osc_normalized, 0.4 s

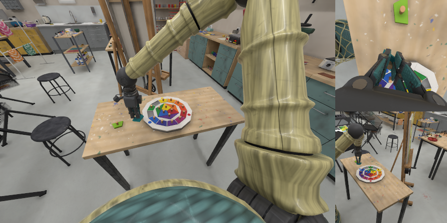R 625 -21 895, 3 3 -100, 93 -36 2, 13. Base. Head -21 43. Camera 127 -30 1349, 68 -26 -68, -36 -93 0

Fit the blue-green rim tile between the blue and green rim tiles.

[0.179, -0.301, -0.008, 0.156, -0.089, 0.670, 1.00, 0.000, 0.000, 0.000, 0.000, 0.000]
